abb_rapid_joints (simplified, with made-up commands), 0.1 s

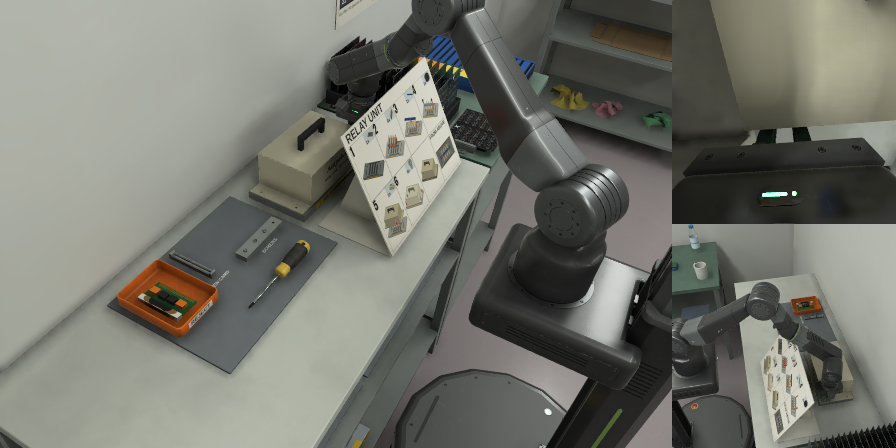R joints 20 64 61 5 56 -112, 628 -261 42, -1 7 -100, 100 -2 -1, 19. Torso joints 527. Base. Camera 74 901 934, 34 -66 -68, -87 -50 5
MoveAbsJ [20.1,64.2,61.1,4.7,56.4,-111.8], v10, fine, tool0;
g_MoveTo 19.2;
Set_torso [527.1];
Set_base [0.0,0.0,0.0];

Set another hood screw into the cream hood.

MoveAbsJ [20.1,63.6,61.2,4.6,56.9,-111.8], v30, fine, tool0;
